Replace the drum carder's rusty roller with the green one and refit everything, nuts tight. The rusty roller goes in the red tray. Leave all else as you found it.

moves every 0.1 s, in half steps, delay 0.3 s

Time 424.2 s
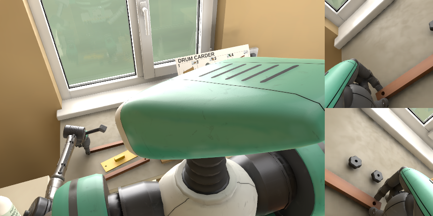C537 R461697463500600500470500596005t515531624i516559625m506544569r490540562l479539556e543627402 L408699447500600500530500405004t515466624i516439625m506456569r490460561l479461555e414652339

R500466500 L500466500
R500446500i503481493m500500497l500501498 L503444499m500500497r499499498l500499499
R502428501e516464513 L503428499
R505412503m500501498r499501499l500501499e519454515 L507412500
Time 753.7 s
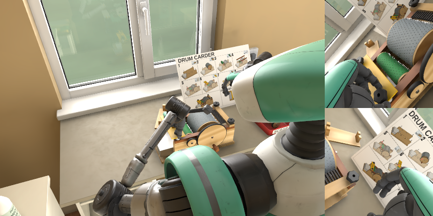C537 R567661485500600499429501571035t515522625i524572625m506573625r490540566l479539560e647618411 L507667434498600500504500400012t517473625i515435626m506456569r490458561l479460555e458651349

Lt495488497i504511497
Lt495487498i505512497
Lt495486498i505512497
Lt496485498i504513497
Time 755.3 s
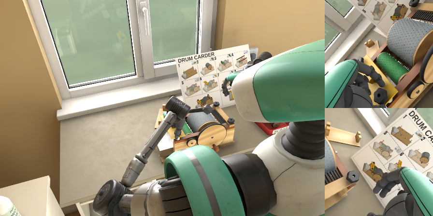C537 R567661485500600499429501571035t515522625i524572625m506573625r490540566l479539560e647618411 L507667434498600500504500400018t513476625i518430625m506456570r490458562l479460556e458651349

Lt498488498i501512498
hold
Lt497489497i503510497
Lt496488497i504511497
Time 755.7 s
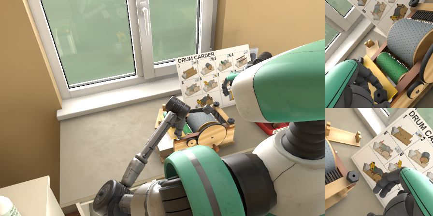C537 R567661485500600499429501571035t515522625i524572625m506573625r490540566l479539560e647618411 L507667434498600500504500400012t516473625i515435626m506456569r490458562l479460556e458651349

Lt495487497i505511497
Lt495486498i505511497
Lt496485498i505512497
Lt497484498i503512497
Lt499484498i501512497
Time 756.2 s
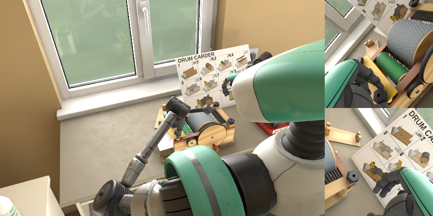C537 R567661485500600499429501571035t515522625i524572625m506573625r490540566l479539560e647618411 L507667434498600500504500400011t510472625i522437626m506456570r490458562l479460556e458651349

Lt496495499i503502500
Lt496498499i504498500
Lt495500499i504496500
Lt498502500i501495500
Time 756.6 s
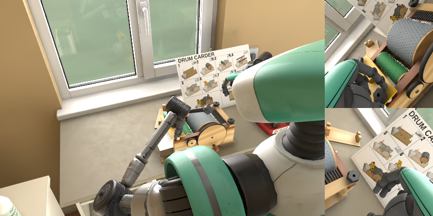C537 R567661485500600499429500571035t515522625i524572625m506573625r490540566l479539560e647618411 L507667434498600499504500400004t502468625i528442625m506456570r490458562l479460556e458651349

Lt506506500i495493500
Lt514508500i488492500
Lt517506500i485494500
Lt512502499i489499500
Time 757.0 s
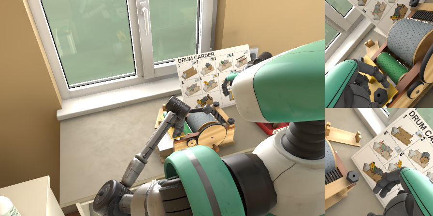C537 R567661485500600499429501571035t515522625i524572625m506573625r490540566l479539560e647618411 L507667434498600500504500400008t498469625i531437625m506456570r490458562l479460556e458651349

Lt506495499i495506499
Lt502489498i500511498
Lt501487498i502513498
Lt498489498
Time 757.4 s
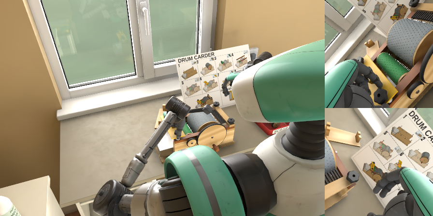C537 R567661485500600499429501571035t515522625i524572625m506573625r490540566l479539560e647618411 L507667434498600500504500400017t516475624i515431625m506456569r490458562l479460556e458651349

Lt497489498
Lt496489498i503510497
Lt495488498i504511497
Lt495487498i505511497
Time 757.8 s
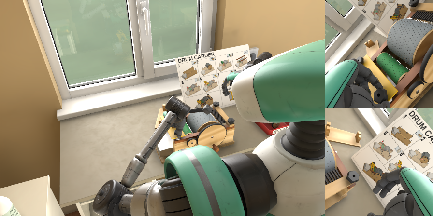C537 R567661485500600499429501571035t515522625i524572625m506573625r490540566l479539560e647618411 L507667434498600500504500400012t516472625i516435625m506456569r490458562l479460556e458651349

Lt496485497i505512497
Lt497484498i504512497
Lt499484498i502513497
hold
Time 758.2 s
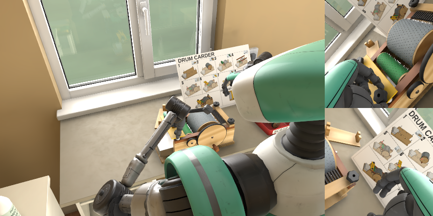C537 R567661485500600499429501571035t515522625i524572625m506573625r490540566l479539560e647618411 L507667434498600500504500400010t509472625i521437625m506456569r490458562l479460556e458651349

Lt496497499i503500500
Lt495500499i505497500
Li504496500
Lt502504500i498493500
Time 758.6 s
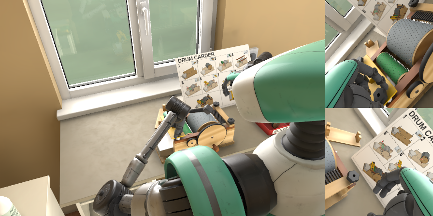C537 R567661485500600499429500571035t515522625i524572625m506573625r490540566l479539560e647618411 L507667434498600500504500400004t502468625i528442625m506456570r490458562l479460556e458651349

Lt511507500i490492500
Lt517508500i485493500
Lt515504500i487497500
Lt509498500i493502500
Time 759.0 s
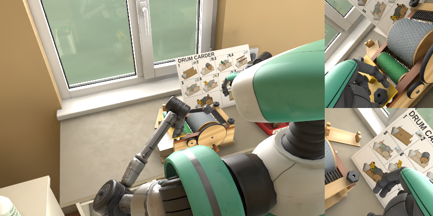C537 R567661485500600499429501571035t515522625i524572625m506573625r490540566l479539560e647618411 L507667434498600500504500400009t500470624i530436625m506456570r490458562l479460556e458651349

Lt503491499i498509499
Lt501487498i501513498
Lt498489498i502511498
Lt497489498
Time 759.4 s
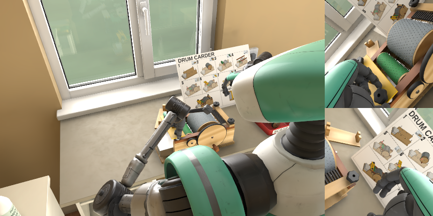C537 R567661485500600499429501571035t515522625i524572625m506573625r490540566l479539560e647618411 L507667434498600500504500400015t517474625i515432625m506456569r490458562l479460556e458651349

Lt497489497i503510497
Lt496488497i504511497
Lt495487497i505511497
Lt495486498i505512497
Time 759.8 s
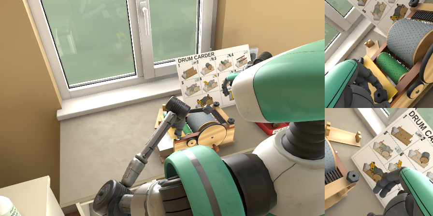C537 R567661485500600499429501571035t515522625i524572625m506573625r490540566l479539560e647618411 L507667434498600500504500400012t515472625i516435626m506456569r490458562l479460556e458651349

Lt496485498i504512497
Lt498484498i502512497
Lt500484498i500512497
Lt496495499i503502500
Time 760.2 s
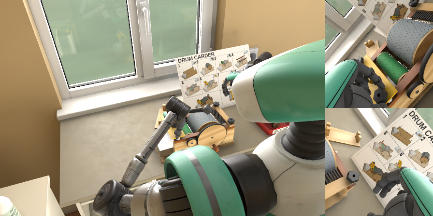C537 R567661485500600499429501571035t515522625i524572625m506573625r490540566l479539560e647618411 L507667434498600500504500400009t507471625i523438625m506456570r490458562l479460556e458651349

Lt496498499i505498500
Lt496500499i505497500
Lt500503500i501495500
Lt507506500i493492500
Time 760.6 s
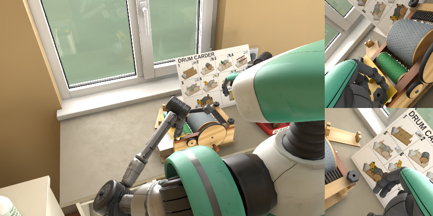C537 R567661485500600499429500571035t515522625i524572625m506573625r490540566l479539560e647618411 L508667434498600500504500400005t501468625i529441625m506456570r490458562l479460556e458651349

Lt514508500i486492500
Lt517506500i485494500
Lt511501500i490500500
Lt505494499i496507499
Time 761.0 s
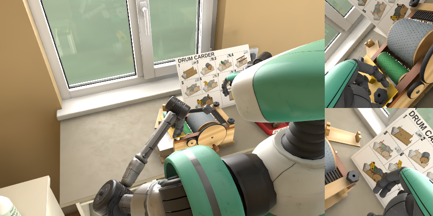C537 R567661485500600499429501571035t515522625i524572625m506573625r490540566l479539560e647618411 L507667434498600500504500400012t503472625i527434625m506456570r490458562l479460556e458651349

Lt501488498i500512498
Lt501487498i502512498
Lt498489498i502510498
Lt497489498
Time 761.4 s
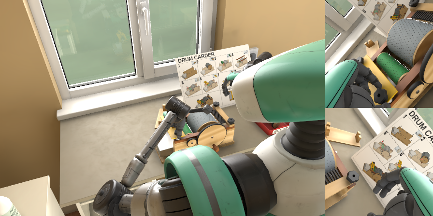C537 R567661485500600499429501571035t515522625i524572625m506573625r490540566l479539560e647618411 L507667434498600500504500400013t516474624i515434625m506456569r490458562l479460556e458651349

Lt496489497i504511497
Lt495488497i505511497
Lt495487497i505512497
Lt496485498i504512497
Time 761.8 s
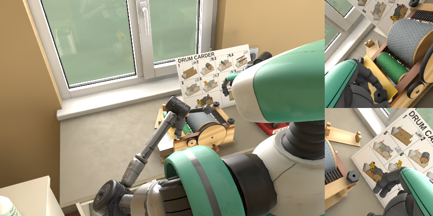C537 R567661485500600499429501571035t515522625i524572625m506573625r490540566l479539560e647618411 L507667434498600500504500400012t515472625i516435625m506456569r490458562l479460556e458651349

Lt497484498i503513497
Lt499484498i502512497
Li500512497
Lt497497500i504500500
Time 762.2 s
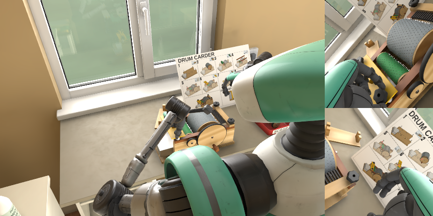C537 R567661485500600499429501571035t515522625i524572625m506573625r490540566l479539560e647618411 L507667434498600500504500400009t506471625i524438625m506456570r490458562l479460556e458651349

Lt496500500i505497500
Lt498502500i503495500
Lt504505499i496492500
Lt512507499i488492500
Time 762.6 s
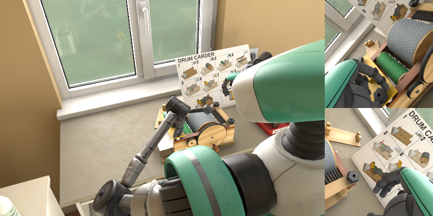C537 R567661485500600499429501571035t515522625i524572625m506573625r490540566l479539560e647618411 L507667434498600500504500400005t499468625i531441625m506456570r490458562l479460556e458651349

Lt516507500i484493500
Lt514503500i488498500
Lt508497500i495504500
Lt503490499i500510499
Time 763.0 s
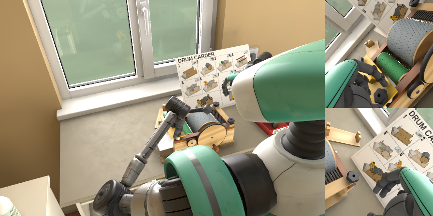C537 R567661485500600499429501571035t515522625i524572625m506573625r490540566l479539560e647618411 L507667434498600500504500400014t507474624i523432625m506456570r490458562l479460556e458651349

Lt500487498i501513498
Lt497489498i501511498
Li502510497
Lt496489497i503511497
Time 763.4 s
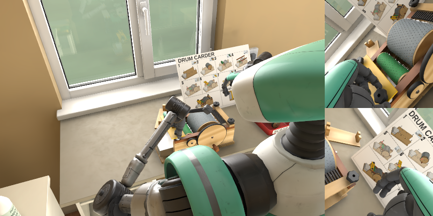C537 R567661485500600499429501571035t515522625i524572625m506573625r490540566l479539560e647618411 L507667434498600500504500400012t517473625i515434625m506456569r490458562l479460556e458651349

Lt496488497i505511497
Lt495487497i505511497
Lt495486498i505512497
Lt497485498i504513497
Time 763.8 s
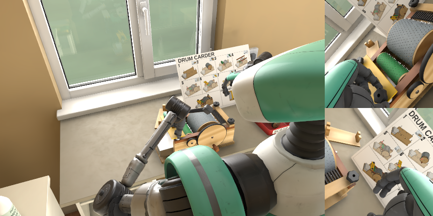C537 R567661485500600499429501571035t515522625i524572625m506573625r490540566l479539560e647618411 L507667434498600500504500400012t513472625i518435625m506456569r490458562l479460556e458651349

Lt498484498
Li500512497
Lt496496499i503501500
Lt495499499i505498500
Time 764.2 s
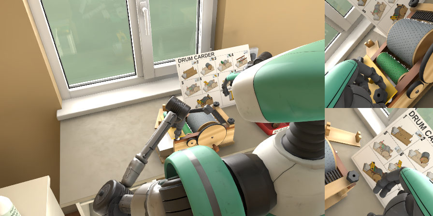C537 R567661485500600499429500571035t515522625i524572625m506573625r490540566l479539560e647618411 L507667434498600500504500400007t505470625i526439625m506456570r490458562l479460556e458651349

Lt496500500i504496500
Lt501504500i499494500
Lt509507500i491492500
Lt516508500i486493500
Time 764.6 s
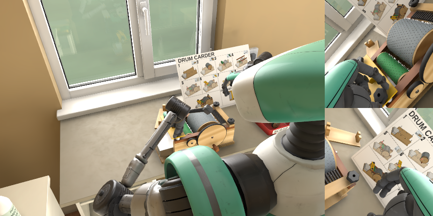C537 R567661485500600499429501571035t515522625i524572625m506573625r490540566l479539560e647618411 L507667434498600500504500400005t499468624i531440625m506456570r490458562l479460556e458651349

Lt516505500i486495500
Lt510499500i492501500
Lt504492499i497508499
Lt501488498i501513498
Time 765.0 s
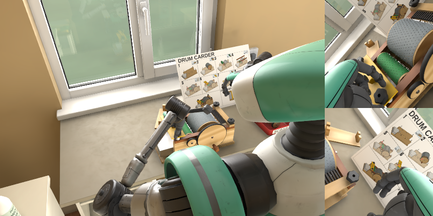C537 R567661485500600499429501571035t515522625i524572625m506573625r490540566l479539560e647618411 L507667434498600500504500400017t510475625i520431625m506456570r490458562l479460556e458651349

Lt498488498i502512498
hold
Lt497489497i503511497
Lt496488497i504511497
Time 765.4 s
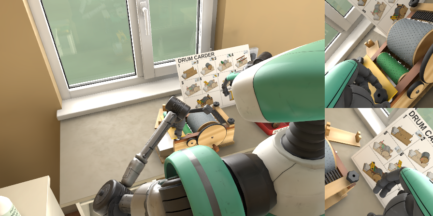C537 R567661485500600499429501571035t515522625i524572625m506573625r490540566l479539560e647618411 L507667434498600500504500400012t516472625i516435626m506456569r490458562l479460556e458651349

Lt495487497i505511497
Lt495486498i505512497
Lt496485498i504512497
Lt497484498i502512497
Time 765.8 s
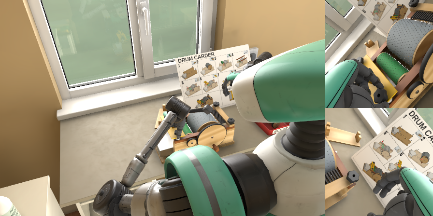C537 R567661485500600499429501571035t515522625i524572625m506573625r490540566l479539560e647618411 L507667434498600500504500400011t511472625i521436626m506456569r490458562l479460556e458651349

Li500512497
Lt495495499i503502500
Lt495498499i504499500
Lt495499499i505497500
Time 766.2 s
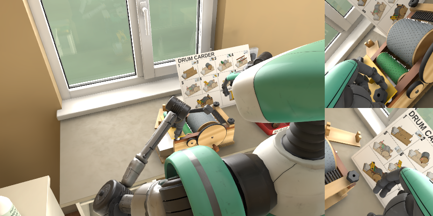C537 R567661485500600499429500571035t515522625i524572625m506573625r490540566l479539560e647618411 L507667434498600500504500400006t504469625i527440625m506456570r490458562l479460556e458651349

Lt499502500i502496500
Lt506506500i495493500
Lt513508500i487492500
Lt517506500i484494500
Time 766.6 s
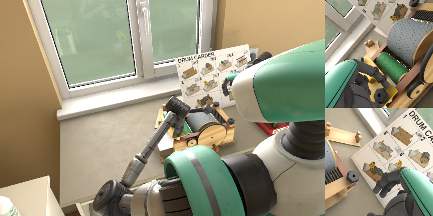C537 R567661485500600499429501571035t515522625i524572625m506573625r490540566l479539560e647618411 L507667434498600500504500400006t498468624i532438625m506456570r490458562l479460556e458651349

Lt513502500i489499500
Lt506495499i495505499
Lt502489498i500511498
Lt500487498i501513498
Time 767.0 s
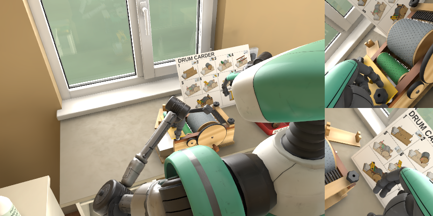C537 R567661485500600499429501571035t515522625i524572625m506573625r490540566l479539560e647618411 L507667434498600500504500400017t515476625i516430626m506456569r490458562l479460556e458651349

Lt498489498i502511498
Lt497489498
Lt496489497i504511497
Lt495488497i505511497
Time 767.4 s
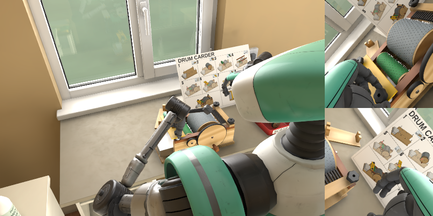C537 R567661485500600499429501571035t515522625i524572625m506573625r490540566l479539560e647618411 L507667434498600500504500400012t517472625i515435625m506456569r490458562l479460556e458651349

Lt494486497i505511497
Lt495485498i504512497
Lt496484498i503512497
Li502512497
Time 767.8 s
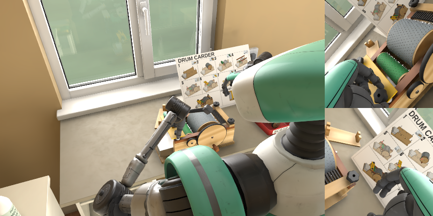C537 R567661485500600499429501571035t515522625i524572625m506573625r490540566l479539560e647618411 L507667434498600500504500400011t510472625i521436625m506456569r490458562l479460556e458651349

Lt500485498i500512497
Lt496497499i504500500
Lt495499499i505497500
Lt497501499i504496500
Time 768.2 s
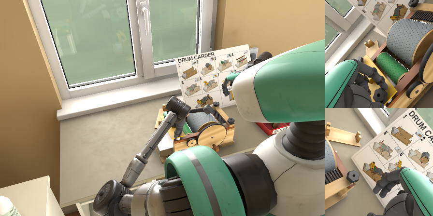C537 R567661485500600499429500571035t515522625i524572625m506573625r490540566l479539560e647618411 L507667434498600500504500400005t502468625i528441625m506456570r490458562l479460556e458651349

Lt503504500i498493500
Lt510507500i490492500
Lt516507500i485493500
Lt515504500i487497500
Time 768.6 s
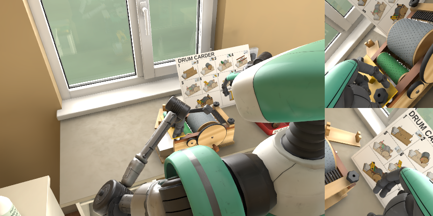C537 R567661485500600499429501571035t515522625i524572625m506573625r490540566l479539560e647618411 L507667434498600500504500400008t499469624i531437625m506456570r490458562l479460556e458651349

Lt509498500i493503500
Lt503492499i498509499
Lt501487498i501512498
Lt498488498i502511498
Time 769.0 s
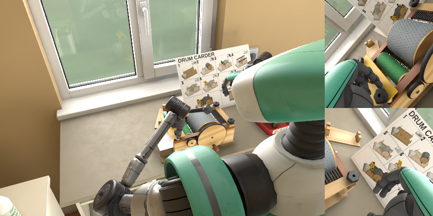C537 R567661485500600499429501571035t515522625i524572625m506573625r490540566l479539560e647618411 L507667434498600500504500400016t516475625i515431625m506456569r490458562l479460556e458651349

hold
Lt497489497i503510497
Lt496488497i504511497
Lt495487497i505511497
Lt495486498i505512497
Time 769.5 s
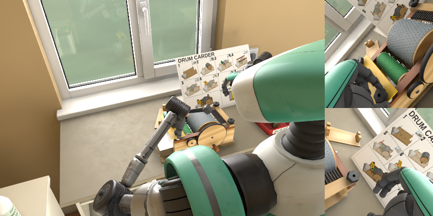C537 R567661485500600499429501571035t515522625i524572625m506573625r490540566l479539560e647618411 L507667434498600500504500400012t515472625i516435626m506456569r490458562l479460556e458651349

Lt496485498i504512497
Lt498484498i502512497
Lt500484498i500511497
Lt496496499i503501500
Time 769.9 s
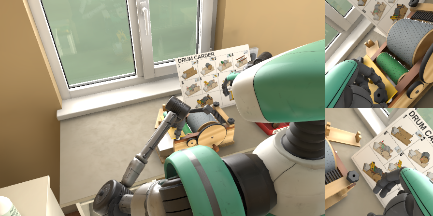C537 R567661485500600499429500571035t515522625i524572625m506573625r490540566l479539560e647618411 L507667434498600500504500400009t508471625i524438625m506456570r490458562l479460556e458651349

Lt495499499i504498500
Lt495500499i504496500
Lt499503500i500495500
Lt507506500i493492500
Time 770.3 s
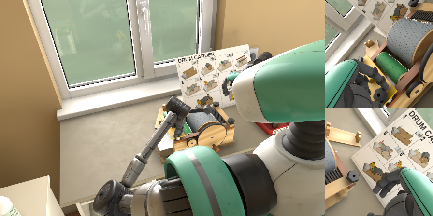C537 R567661485500600499429500571035t515522625i524572625m506573625r490540566l479539560e647618411 L507667434498600500504500400005t501468625i529441625m506456570r490458562l479460556e458651349

Lt515508500i486492500
Lt517506500i485494500
Lt512501500i491500500
Lt505494499i497507499
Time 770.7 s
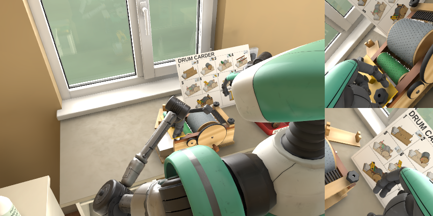C537 R567661485500600499429501571035t515522625i524572625m506573625r490540566l479539560e647618411 L507667434498600500504500400012t503472625i527434625m506456570r490458562l479460556e458651349

Lt501488498i500512498
Lt500487498i501512498
Lt498489498
Lt497489498i502510498
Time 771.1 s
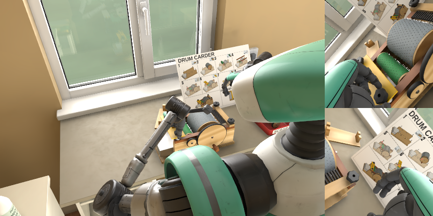C537 R567661485500600499429501571035t515522625i524572625m506573625r490540566l479539560e647618411 L507667434498600500504500400014t517474624i515434625m506456569r490458562l479460556e458651349

Lt496489497i503511497
Lt496488497i505511497
Lt495487497i505511497
Lt495486498i505512497
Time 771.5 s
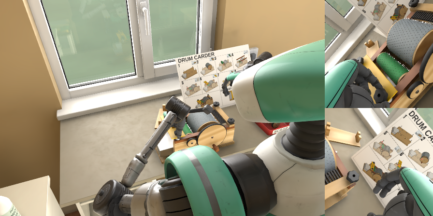C537 R567661485500600499429501571035t515522625i524572625m506573625r490540566l479539560e647618411 L507667434498600500504500400012t515472625i516435625m506456569r490458562l479460556e458651349

Lt497485498i504512497
Lt498485498i502512497
Lt500485498
Lt496498499i503498500
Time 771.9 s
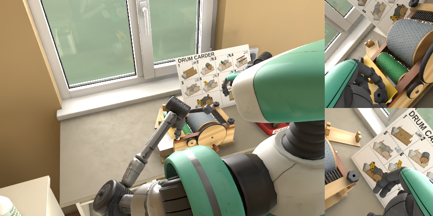C537 R567661485500600499429500571035t515522625i524572625m506573625r490540566l479539560e647618411 L507667434498600500504500400008t506471625i524439625m506456570r490458562l479460556e458651349

Lt496501499i505496500
Lt498502499i503495500
Lt504504500i497494501
Lt511506500i489493500
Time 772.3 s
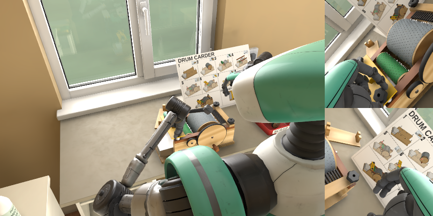C537 R567661485500600499429500571035t515522625i524572625m506573625r490540566l479539560e647618411 L507667434498600500504500400007t501470625i529439625m506456570r490458562l479460556e458651349

Lt515505500i485495500
Lt512502500i489499500
Lt506496500i495504500
Lt502490499i500510499
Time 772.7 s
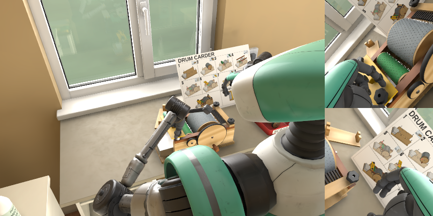C537 R567661485500600499429501571035t515522625i524572625m506573625r490540566l479539560e647618411 L507667434498600500504500400017t511475625i520431625m506456570r490458562l479460556e458651349

Lt501487498i502513498
Lt498489498
hold
Li501510497
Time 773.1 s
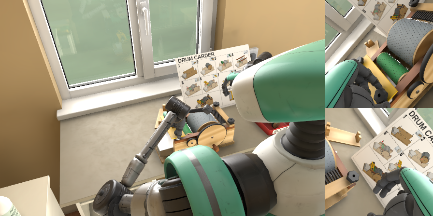C537 R567661485500600499429501571035t515522625i524572625m506573625r490540566l479539560e647618411 L507667434498600500504500400012t517472625i515435626m506456569r490458562l479460556e458651349

Lt498489497i502510497
Lt498489497
Lt498489497i503510497
Lt498489497
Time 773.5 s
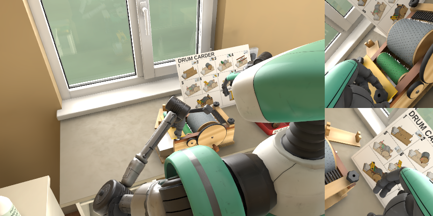C537 R567661485500600499429501571035t515522625i524572625m506573625r490540566l479539560e647618411 L507667434498600500504500400012t515472625i516435626m506456569r490458562l479460556e458651349

hold
Lt499488497i502510497
Lt499500500i501499500
Lt499503500i501496500
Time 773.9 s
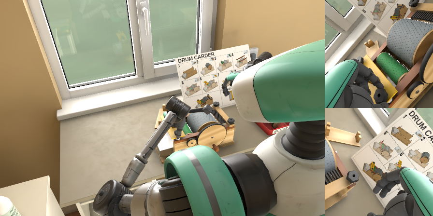C537 R567661485500600499429501571035t515522625i524572625m506573625r490540566l479539560e647618411 L507667434498600500504500400012t512472625i518436625m506456570r490458562l479460556e458651349

Lt499504500i501495500
Lt500503500i499496500
Lt503502500i497498500
Lt505501500i495499500
